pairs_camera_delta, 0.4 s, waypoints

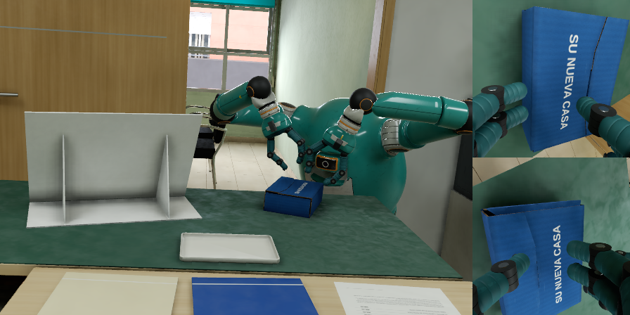R 164 10 1528, 42 91 3, 85 -38 -37, 33, tips 0 -28 147, 12 22 146, -12 22 147. L 232 47 1453, -45 83 32, -83 -52 18, 43, tips 0 31 146, 12 -30 147, -12 -28 146. Base. Camera 447, 6 -97 -21

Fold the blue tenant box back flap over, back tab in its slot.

R: position x=-16 y=-85 z=-9 rotation rx=+0.0 ry=-0.1 rz=+0.0 grip=-5 thumb thumb_x=+0 thumb_y=+5 thumb_z=-1 index index_x=+0 index_y=+0 index_z=+0 middle middle_x=+0 middle_y=+1 middle_z=+0 | L: position x=+27 y=-77 z=-25 rotation rx=+0.1 ry=+0.1 rz=-0.1 grip=+1 thumb thumb_x=+0 thumb_y=+0 thumb_z=+0 index index_x=+0 index_y=-1 index_z=+0 middle middle_x=+0 middle_y=-2 middle_z=+0 | base forward=+0 left=+0 turn_left=+0.0
